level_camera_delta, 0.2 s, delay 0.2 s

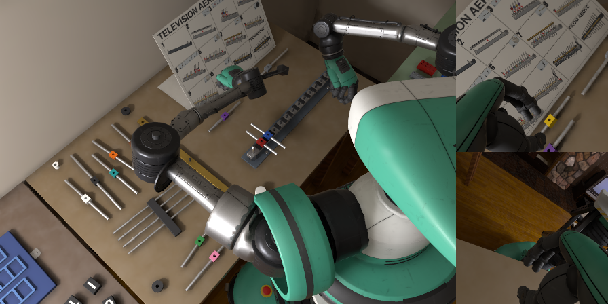R 339 919 712, 1 100 -3, 56 -3 -82, 28, tips 15 25 124, 24 68 125, 6 68 125, -10 40 66, -22 39 60. L 21 919 723, -5 99 10, 44 11 -89, 24, tips 15 -28 125, 24 -66 125, 7 -66 125, -10 -40 66, -21 -39 60. Base. Camera 1835, 0 87 48, 100 0 0

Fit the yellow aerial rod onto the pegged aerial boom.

R500500500500500500499t500500500i500500500m500500500r500501499l501500499 L484513521500482500503t500502500i500499500m500498500r500500499l500500500 B500500500
